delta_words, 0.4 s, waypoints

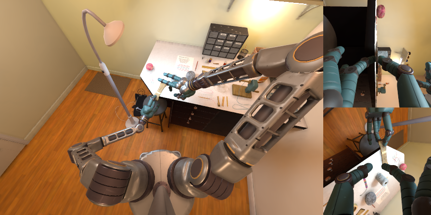R 106 828 628, -45 82 36, -66 -58 48, 31, tips 0 -31 232, 37 165 206, 0 28 235, -37 164 207. L -67 997 682, 37 0 93, 0 -100 1, 0, tips 0 14 231, 37 -124 232, 0 -13 234, -37 -124 232. Camera 1916, 0 87 50, 100 0 0

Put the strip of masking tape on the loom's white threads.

R right 1 up 3 near 3 tipnear 1 close 1t500500500i500499500m500500500r500500500 L down 3 away 1 tipaway 0t500484493i500500500m500526488r500500500
